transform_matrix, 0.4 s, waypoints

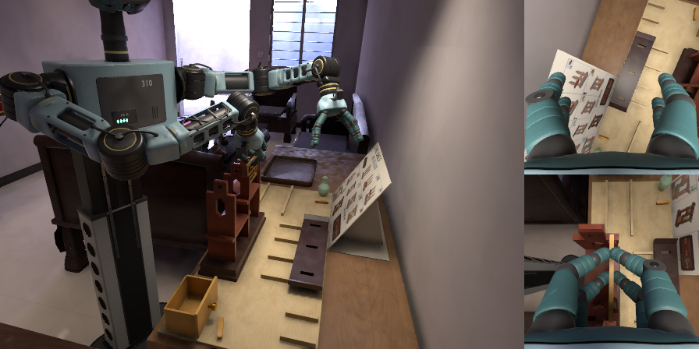R 345 246 289, -26 53 -81, 91 42 -1, 0, tips 19 -8 130, 19 5 130, -19 7 132, -19 -7 132. L 560 368 364, 40 -27 -88, -70 -70 -10, 112, tips 19 66 131, 19 -66 131, -19 -67 131, -19 66 131. Base. Camera 945 -483 628, -56 73 -39, 78 62 3
right matrix: -0.337 0.905 -0.259 0.345 0.738 0.424 0.525 0.246 0.585 -0.014 -0.811 0.289; gripper: 0.000; thumb: 0.019 -0.008 0.130; index: 0.019 0.005 0.130; middle: -0.019 0.007 0.132; ring: -0.019 -0.007 0.132
left matrix: 0.588 -0.704 0.398 0.560 -0.657 -0.703 -0.272 0.368 0.471 -0.102 -0.876 0.364; gripper: 0.112; thumb: 0.019 0.066 0.131; index: 0.019 -0.066 0.131; middle: -0.019 -0.067 0.131; ring: -0.019 0.066 0.131
base: 0.000 0.000 0.000

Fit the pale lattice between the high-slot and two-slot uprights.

right matrix: -0.333 0.906 -0.262 0.345 0.731 0.424 0.535 0.246 0.596 -0.013 -0.803 0.277; thumb: 0.019 -0.007 0.129; index: 0.019 0.001 0.129; middle: -0.019 0.001 0.129; ring: -0.019 -0.001 0.129
left matrix: 0.588 -0.702 0.401 0.560 -0.653 -0.705 -0.276 0.368 0.477 -0.100 -0.873 0.363; middle: -0.019 -0.066 0.131; ring: -0.019 0.065 0.131
